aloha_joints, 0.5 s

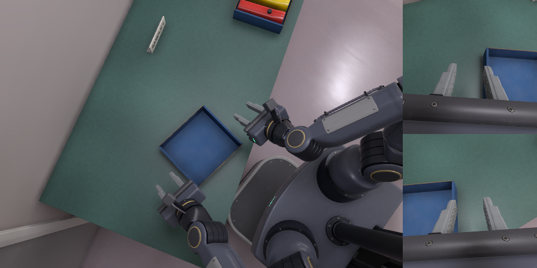R joints -25 18 20 129 93 -52 111, 427 -69 166, 73 -8 -68, -12 -99 0, 40. L joints -19 2 -19 130 100 -8 61, 466 227 166, 72 -9 -69, -12 -99 0, 41. Torso joints 445. Base. Camera 375 175 972, 13 -14 -98, -77 -64 -1
[-0.334, 0.030, -0.340, 2.267, 1.744, -0.143, 1.059, 0.37, -0.429, 0.320, 0.344, 2.248, 1.615, -0.908, 1.933, 0.37, 0.445, 0.000, 0.000, 0.000]

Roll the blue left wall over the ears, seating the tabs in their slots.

done
